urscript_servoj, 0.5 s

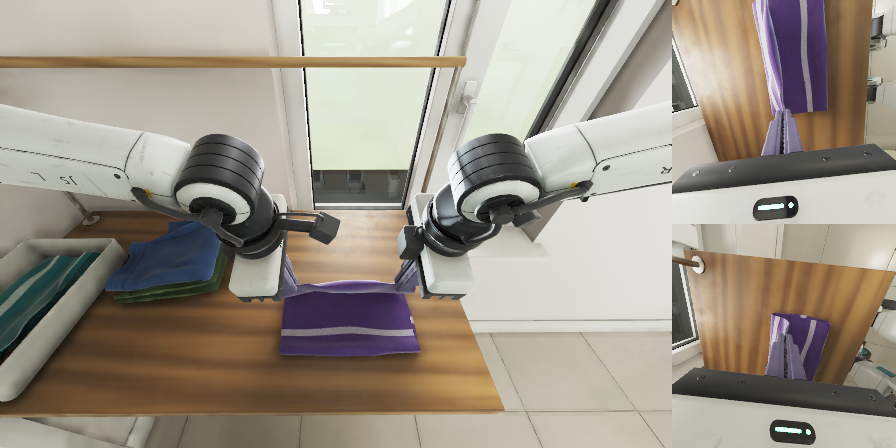R joints 126 35 -122 125 -87 60 -5, 412 -117 99, 26 7 -96, -97 0 -26, 3. L joints 113 32 -107 123 -91 72 1, 408 81 100, 26 -7 -96, -97 -2 -26, 3. Torso joints 273. Base. Head 0 42. Camera 153 0 469, 74 0 -67, 0 -100 0
servoj([2.1912, 0.6051, -2.1326, 2.1865, -1.5108, 1.0483, -0.0878]) # right
rq_move(250) # right
servoj([1.9695, 0.5541, -1.8722, 2.1443, -1.5947, 1.2505, 0.0201]) # left
rq_move(250) # left
set_torso([0.273])
set_base([0.000, 0.000, 0.0000])
set_head([0.0002, 0.7335])

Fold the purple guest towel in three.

servoj([2.1530, 0.5702, -2.2149, 2.3581, -1.7855, 0.9923, 0.2056]) # right
rq_move(255) # right
servoj([1.9128, 0.5261, -1.9449, 2.3112, -1.8182, 1.2275, 0.2629]) # left
rq_move(255) # left
set_base([0.000, 0.000, -0.0001])
set_head([-0.0022, 0.7327])
